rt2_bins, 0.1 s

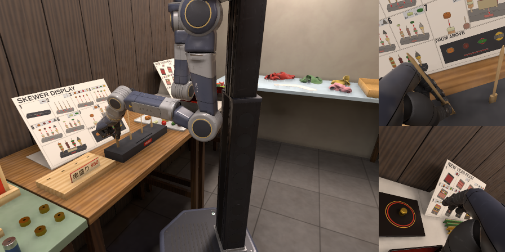R 41 -560 253, 15 -31 -94, 40 -85 34, 96, tips 15 -12 123, 21 106 124, 4 106 125, -13 107 122, -28 104 102. L 391 -36 89, -17 -27 -95, -89 46 3, 0, tips 16 -40 124, 17 -53 125, 7 -45 63, -10 -43 56, -22 -42 51. Base. Camera 200 857 497, -12 -91 -39, -99 13 -1

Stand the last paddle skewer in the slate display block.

0 128 128 128 128 128 128 0 128 128 128 128 128 128 128 128 128 128 128 128 128 128 128 129 128 125 128 128 128 255 128 128 128 128 128 128 128 128 128 128 128 128 128 128 128 128 128 128
